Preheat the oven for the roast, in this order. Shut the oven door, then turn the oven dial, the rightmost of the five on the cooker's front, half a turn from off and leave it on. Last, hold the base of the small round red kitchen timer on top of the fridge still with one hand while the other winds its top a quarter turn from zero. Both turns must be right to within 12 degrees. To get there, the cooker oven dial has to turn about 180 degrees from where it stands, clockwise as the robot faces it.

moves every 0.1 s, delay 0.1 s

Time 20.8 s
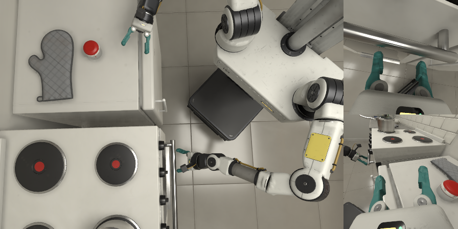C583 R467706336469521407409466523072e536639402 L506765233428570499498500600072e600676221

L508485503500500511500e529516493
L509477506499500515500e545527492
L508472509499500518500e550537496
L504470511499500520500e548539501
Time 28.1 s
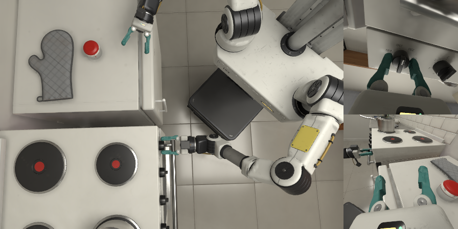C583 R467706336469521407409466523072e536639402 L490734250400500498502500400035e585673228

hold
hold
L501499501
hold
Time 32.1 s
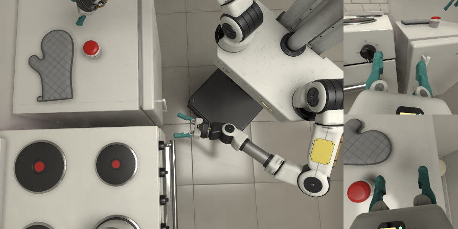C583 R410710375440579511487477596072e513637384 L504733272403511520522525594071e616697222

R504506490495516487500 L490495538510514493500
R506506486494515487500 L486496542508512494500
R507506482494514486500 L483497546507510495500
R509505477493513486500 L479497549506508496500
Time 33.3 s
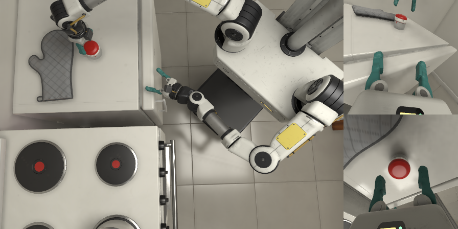C583 R420715347497600502526499597072e497649369 L479732317415517550550499586071e577697239

hold
hold
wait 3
R502498501 L501499499
R503497501
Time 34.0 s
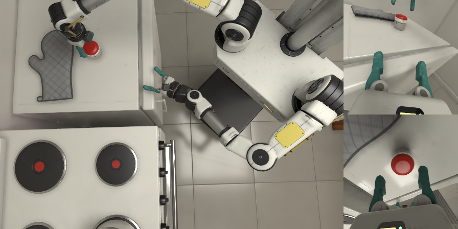C583 R420714345500600500527500596072e496651367 L478732318415517549550499587071e575698241

hold
R502498500
hold
hold
R501504501
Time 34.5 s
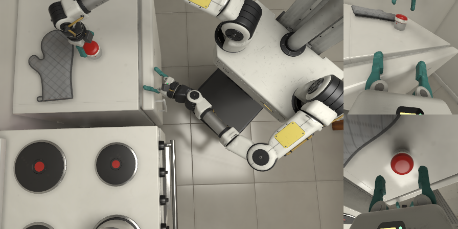C583 R421714345500600500527500596072e496650367 L478732318415517549550499587071e575698241

R502510502
R502517503
R502521504
R501522503499500501500
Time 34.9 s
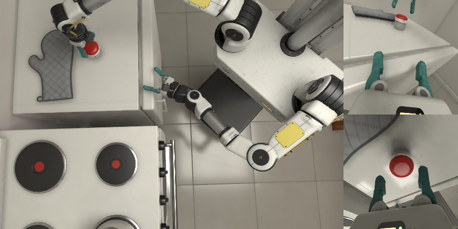C583 R421718345500600500527500596072e496652368 L478732318415517549550499587071e575698241

R501519502
R501513500
R502509500
hold
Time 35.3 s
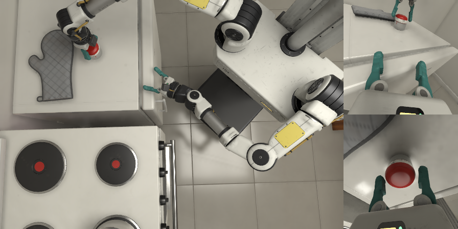C583 R421726346500600499527501596072e495655369 L478732318415517549550500587071e575698240

hold
R501499500
R501499500500500500460
R501499499500500500460
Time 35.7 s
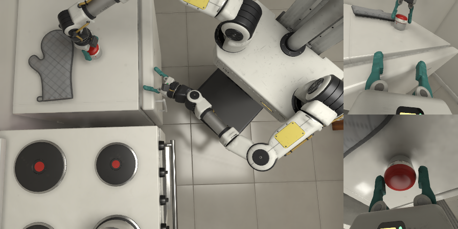C583 R421727346500600500527501596072e494656369 L478732318415517549550499587071e575698241

R502498500500500500460
R502498500500500500460
R502498500500500500490
R501498500500500500490
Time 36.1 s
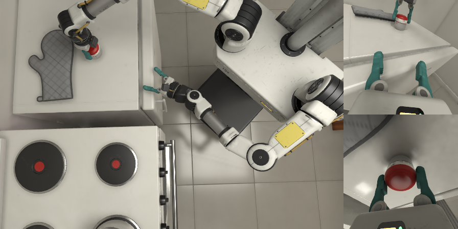C583 R421727346500600500527500596062e494656369 L478732318415517549550499587071e575698241

R501498500500500500490
hold
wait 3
R505496499
R510493497
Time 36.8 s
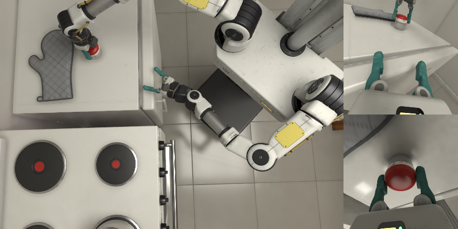C583 R421727346500600500527500596062e494656369 L478732318415517549550499587071e575698240

R519489492
R528488488
R537490484
R545493480
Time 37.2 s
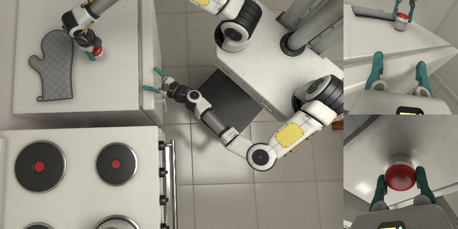C583 R428724343499600500527500596062e499647372 L478732318415517549550499587071e575698240

R550495478
R552496477
R551497477
R550499478
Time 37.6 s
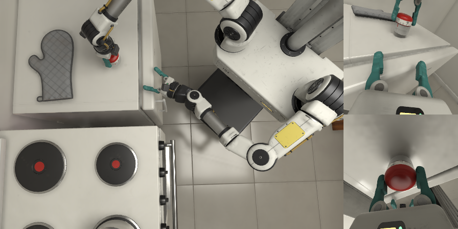C583 R444723336499600500527500596062e506638374 L478732318415517549550499587071e575698241

R546502480 L500499501500501500500
R542504482 L497499502
R535505484 L494500505
R530505486 L491501507
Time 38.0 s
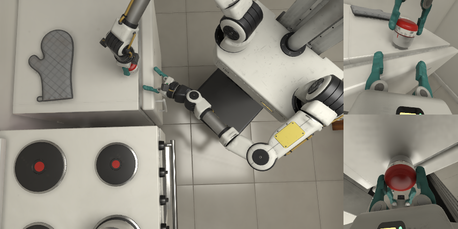C583 R461724328499600500527500596062e512630373 L477732318415517550551499586071e575698241

R523505489 L490501508
R518504491 L490501508
R512502493 L493500507
R508501495 L495500504
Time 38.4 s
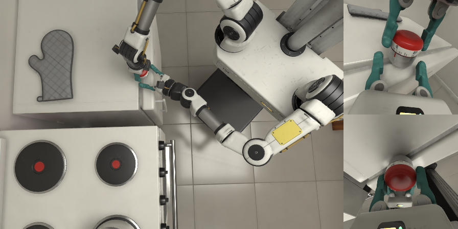C583 R471727323500600500527500596062e513628370 L473733321415517550551499586071e572699245

L499500502499501501500
hold
L501499500500500500500
L501498500500500500460
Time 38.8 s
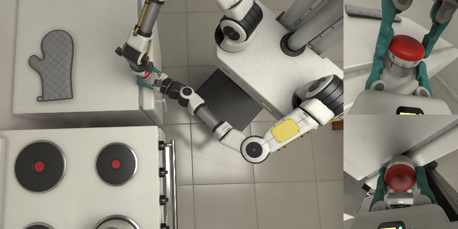C583 R472727322500600500527500596062e513627370 L471733322416517551552500586071e571700247

L501499500500500500460
L502499500500500500460
L501499500500500500460
L501499499500500500490
